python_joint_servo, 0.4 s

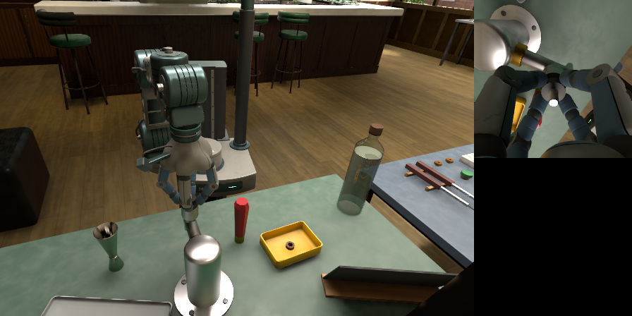R joints 70 -84 14 73 -4 93 -153, 488 -60 1125, 0 0 -100, -99 16 0, 27, tips 0 -23 159, 25 0 158, 0 23 159, -22 0 159. Torso joints 581. Base. Camera 987 -54 1556, -82 16 -55, 17 98 4
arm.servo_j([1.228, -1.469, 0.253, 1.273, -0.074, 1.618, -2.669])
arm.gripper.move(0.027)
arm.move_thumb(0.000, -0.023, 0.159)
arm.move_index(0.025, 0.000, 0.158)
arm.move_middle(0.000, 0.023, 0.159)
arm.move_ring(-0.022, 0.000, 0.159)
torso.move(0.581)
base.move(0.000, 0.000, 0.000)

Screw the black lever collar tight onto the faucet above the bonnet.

arm.servo_j([1.265, -1.524, 0.274, 1.248, 0.026, 1.621, -1.851])
arm.gripper.move(0.009)
arm.move_thumb(0.000, -0.008, 0.151)
arm.move_index(0.002, 0.000, 0.147)
arm.move_middle(0.000, 0.000, 0.146)
arm.move_ring(0.000, 0.000, 0.146)
